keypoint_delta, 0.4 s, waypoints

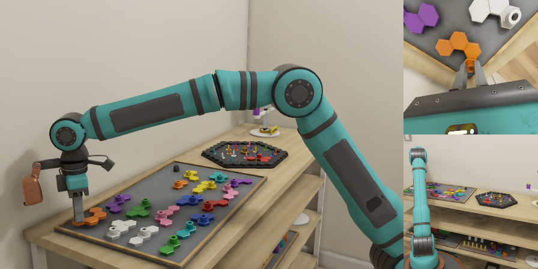R -317 469 927, 0 100 0, 41 0 -91, 17. Camera 511, 0 26 97, 100 0 0

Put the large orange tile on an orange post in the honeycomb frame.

R500465500507500484493500516
